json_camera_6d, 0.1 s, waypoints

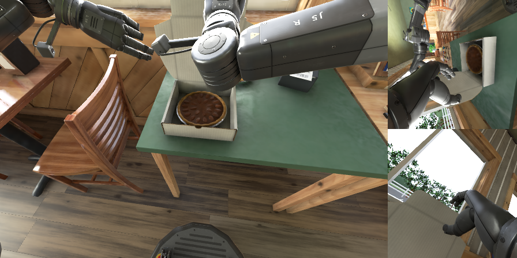R 52 -292 364, 12 -48 87, 4 -87 -49, 61, tips 15 10 124, 24 87 125, 6 87 125, -10 40 66, -21 39 59. L -148 -222 432, 50 -10 86, -76 -53 38, 50, tips 15 -14 124, 23 -79 125, 6 -79 125, -10 -40 66, -22 -39 60. Base. Camera 440, -2 -59 -80
{"right": {"position": [0.052, -0.292, 0.364], "rotation": [-0.992, -0.092, 0.089, 0.037, -0.872, -0.489], "gripper": 0.061, "thumb": [0.015, 0.010, 0.124], "index": [0.024, 0.087, 0.125], "middle": [0.006, 0.087, 0.125], "ring": [-0.010, 0.040, 0.066], "little": [-0.021, 0.039, 0.059]}, "left": {"position": [-0.148, -0.222, 0.432], "rotation": [-0.415, 0.843, 0.341, -0.758, -0.528, 0.384], "gripper": 0.050, "thumb": [0.015, -0.014, 0.124], "index": [0.023, -0.079, 0.125], "middle": [0.006, -0.079, 0.125], "ring": [-0.010, -0.040, 0.066], "little": [-0.022, -0.039, 0.060]}, "base": [0.000, 0.000, 0.000]}

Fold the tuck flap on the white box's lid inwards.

{"right": {"position": [0.054, -0.316, 0.386], "rotation": [-0.992, -0.090, 0.087, 0.036, -0.871, -0.491], "gripper": 0.059, "thumb": [0.015, 0.011, 0.124], "index": [0.024, 0.086, 0.125], "middle": [0.006, 0.085, 0.125], "ring": [-0.010, 0.040, 0.066], "little": [-0.021, 0.039, 0.060]}, "left": {"position": [-0.148, -0.224, 0.433], "rotation": [-0.415, 0.843, 0.344, -0.761, -0.528, 0.377], "gripper": 0.044, "thumb": [0.015, -0.020, 0.124], "index": [0.023, -0.075, 0.125], "middle": [0.006, -0.076, 0.125], "ring": [-0.010, -0.041, 0.066], "little": [-0.021, -0.039, 0.059]}, "base": [0.000, 0.000, 0.000]}
